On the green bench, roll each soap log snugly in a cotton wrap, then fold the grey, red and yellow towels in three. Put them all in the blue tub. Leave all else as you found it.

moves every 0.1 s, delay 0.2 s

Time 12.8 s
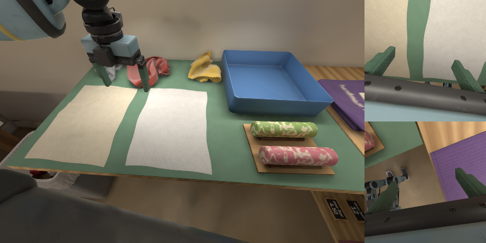C552 R634555256500600500598500480110e626494180 L460561330500600500598500480110e392519295 E512552

hold
E500490
E500465
E500432
E500403
E500390
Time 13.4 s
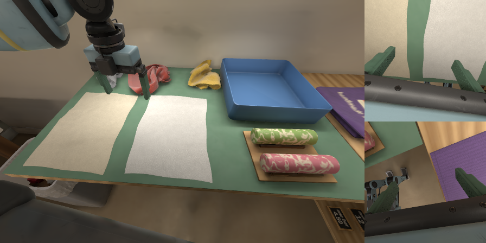C545 R634558255500600500598500480110e626497178 L460564328500600500598500480110e392521294 E512545

E500396
E500420
hold
hold
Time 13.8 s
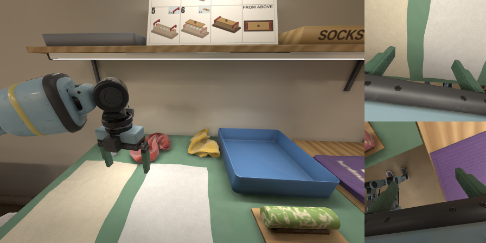C519 R634568252500600500598500480110e626507175 L460574326500600500598500480110e392532291 E512519

hold
hold
hold
hold
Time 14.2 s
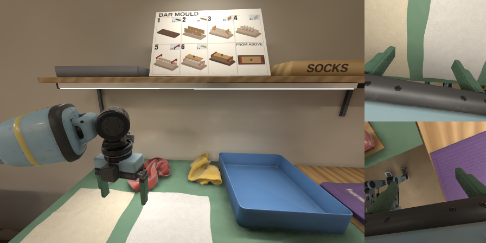C515 R634570252500600500598500480110e626509175 L460576326500600500598500480110e392534291 E512515

hold
B500501501
B502506505
B505514511
B508521517
B510527522
B511530525
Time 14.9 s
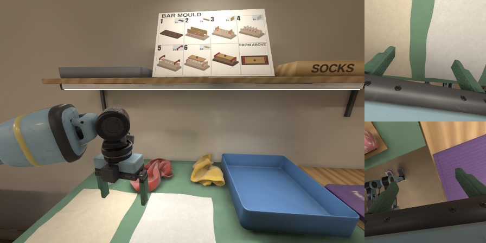C515 R633570252500600500598500480110e624509178 L460576326500600500598500480110e390534291 E512515

B512532526
B511531525
B510528522
B508523519
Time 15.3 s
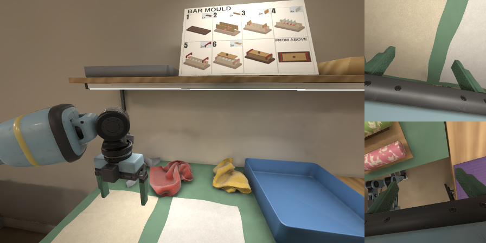C515 R634570252500600500598500480110e624509178 L460576326500600500598500480110e390534291 E512515

B506516514
B503508507
hold
hold
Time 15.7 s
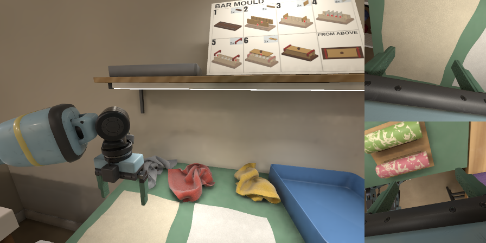C515 R634570252500600500598500480110e626509175 L460576326501600500598499480110e393534290 E512515

hold
hold
hold
hold
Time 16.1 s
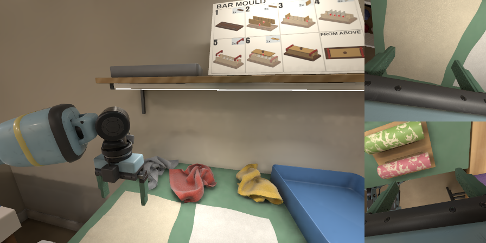C515 R634570252500600500598500480110e626509176 L460576326500600500598500480110e392534291 E512515

hold
E499502
E489520
E472550
E452585
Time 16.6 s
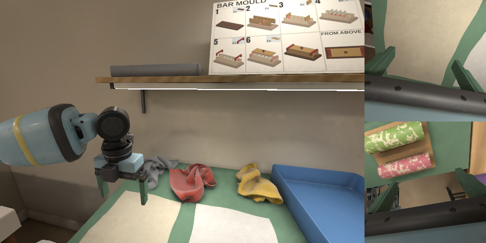C516 R633570253500600500598500481110e626508177 L459576325500600500598500481110e392533290 E511516

E438611
E432621
E437613
E450589
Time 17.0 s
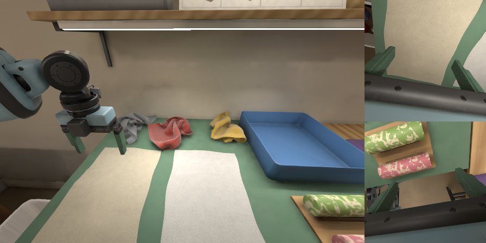C540 R623560285500600500600500504110e634498209 L437566315500600500600500504110e380523265 E498540

E470553
hold
hold
hold
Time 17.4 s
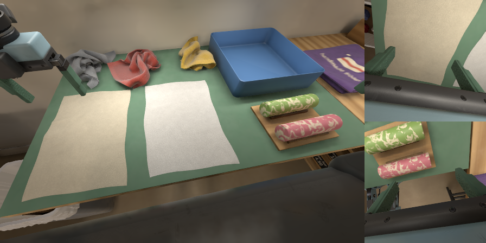C558 R612553309500600500598500521110e635492236 L423559307500600500598500521110e375517248 E488557

hold
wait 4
R501501499500499500500
R503501497500498501500
R504502495500498501500
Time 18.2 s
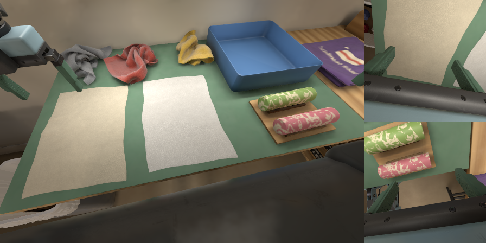C558 R611553310500600500597500522110e635492236 L423559307500600500598500521110e375517247 E488558

R504503494500497501500e506508494
R505504494500496502500e507512494
R506505493500495502500e508513493
R505506492500494502500e508514492
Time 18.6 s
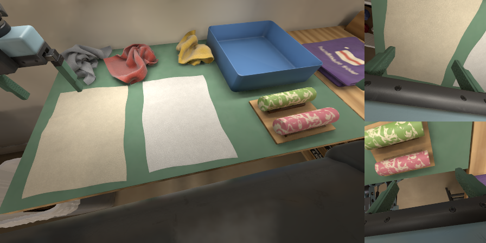C558 R613554308498600500596502527110e638496234 L423559307500600500598500521110e375517247 E488558

R504507491500492503500e508515492
R504508491499491504500e509518493
R503509492500491503500e509519494
R501510492500490503500e509521494
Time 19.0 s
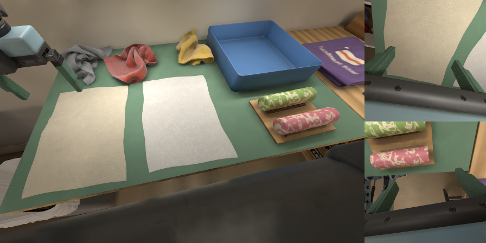C558 R615557304493600499592507538110e641502230 L423559307500600500598500521110e375517247 E488558

R499511492500488504500e509524496
R497512494500486504500e508523498
R495512495501485503500e507523500
R493511496501485503500e507525502
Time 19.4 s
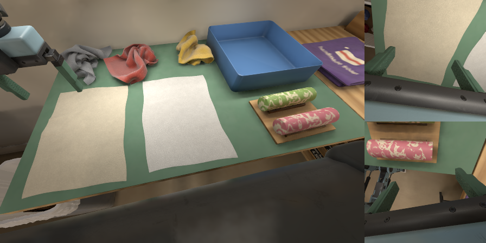C558 R615562301488599498584511554110e645512228 L423559307500600500598500521110e375517247 E488558

R491510497501484503500e506525504
R490510499501482503500e505523507
R489509500502481502500e504523509
R488507501502481502500e503522511
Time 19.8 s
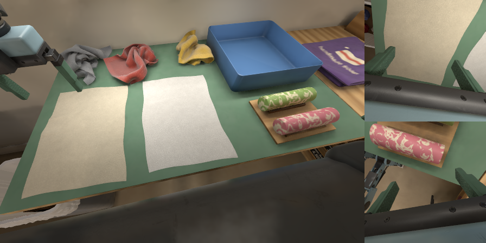C558 R611567299484599496567514573110e648523230 L423559307500600500598500521110e375517247 E488558

R487506502502481501500e502519512
R486505503502481500500e501516514
R486503503503480500500e500514515
R487501504503480499500e500512515
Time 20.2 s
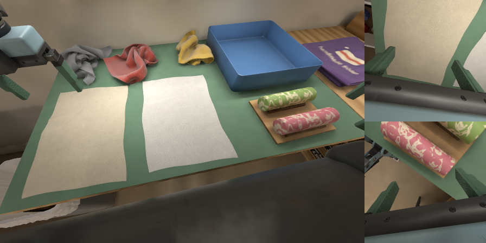C558 R605569300483598495543512590110e648531235 L423559307500600500598500521110e375517247 E488558

R488500504503482498500e499509516
R489499504503482497500e499507515
R489498504503483497500e499505516
R491497504502484497500e498502514
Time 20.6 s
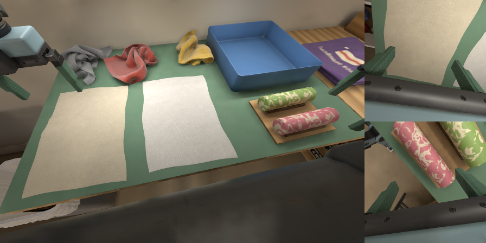C558 R600569302488599495515506599110e648535242 L423559307500600500598500521110e375517247 E488558

R492496504503485497500e498500513
R493496504503487497500e498500512
R494496503502488497500e498499511
R495496503502490497500e498498509
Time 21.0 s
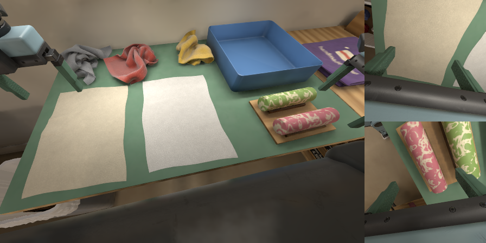C558 R596567304493600497493502600110e647536248 L423559307500600500598500521110e375516247 E488558

R496496502502491497500e498498508
R497496502501493497500e498499507
R498497502501495498500
R499498501501496498500
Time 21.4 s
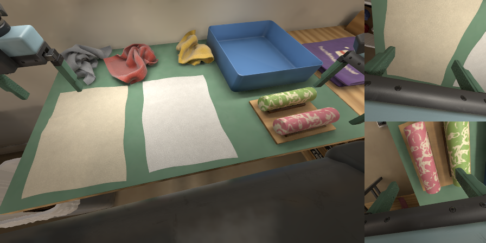C558 R595566305498600499479500598110e646535251 L423559307500600500598500521110e375517247 E488558

hold
hold
hold
R499505500500500500494
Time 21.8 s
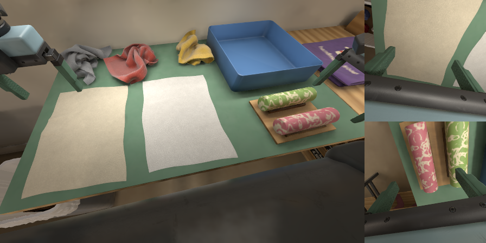C558 R594565305500600500476500597110e646535252 L423559307500600500598500521110e375516247 E488558

R499511500
R499517500500500500494
R499520500
R499522500500500500494
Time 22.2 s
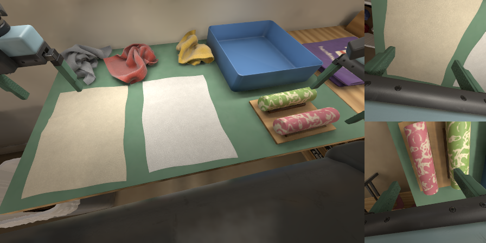C558 R594569305500600500475500597099e646535251 L423559307500600500598500521110e375516247 E488558

R499522500
R500523500500500500494
R501522500
R500522500500500500494
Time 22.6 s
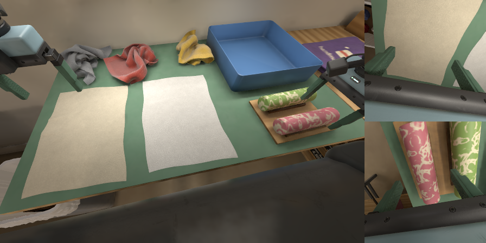C558 R594579305500600500475500597087e646536249 L423559307500600500598500521110e375516247 E488558

R500520501
R500517500500500500494
R500513500
R500507500500500500495
